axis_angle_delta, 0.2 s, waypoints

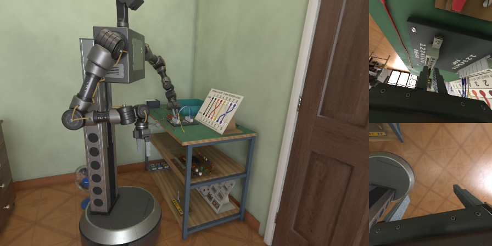R 225 -273 805, 11 -19 -98, 56 -80 22, 110. L 339 355 835, 29 -63 -72, 90 43 -1, 14. Base. Camera 459 -1265 1265, -3 96 -28, 100 5 5

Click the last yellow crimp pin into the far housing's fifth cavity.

right position: 0.0 0.0 0.0
left position: -0.3 0.4 0.7; rotation: 0.98 0.09 0.17 0.1; gripper: 2.0
base: 0.0 0.0 0.0
